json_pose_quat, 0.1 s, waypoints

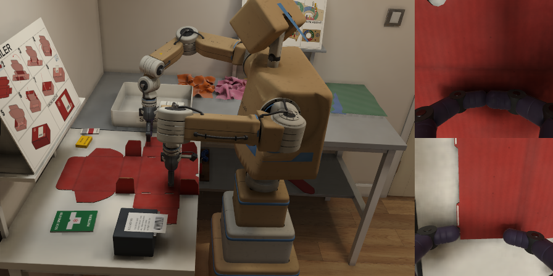R 440 -229 808, 0 17 -99, -1 99 17, 45, tips 0 -34 132, 0 28 130. L 338 39 799, 0 -15 -99, -1 99 -15, 0, tips 0 10 126, 0 -3 129. Base. Camera 297 1190 1680, -6 -85 -52, -100 3 6
{"right": {"position": [0.440, -0.229, 0.808], "rotation": [0.001, 0.005, -0.996, -0.084], "gripper": 0.045, "thumb": [0.000, -0.034, 0.132], "index": [0.000, 0.028, 0.130]}, "left": {"position": [0.338, 0.039, 0.799], "rotation": [0.001, -0.005, 0.997, -0.076], "gripper": 0.000, "thumb": [0.000, 0.010, 0.126], "index": [0.000, -0.003, 0.129]}, "base": [0.000, 0.000, 0.000]}

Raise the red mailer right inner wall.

{"right": {"position": [0.440, -0.216, 0.837], "rotation": [0.000, 0.005, -0.996, -0.090], "gripper": 0.029, "thumb": [0.000, -0.023, 0.128]}, "left": {"position": [0.337, 0.036, 0.790], "rotation": [-0.001, -0.004, 0.996, -0.088], "thumb": [0.000, -0.002, 0.122], "index": [0.000, 0.015, 0.115]}}
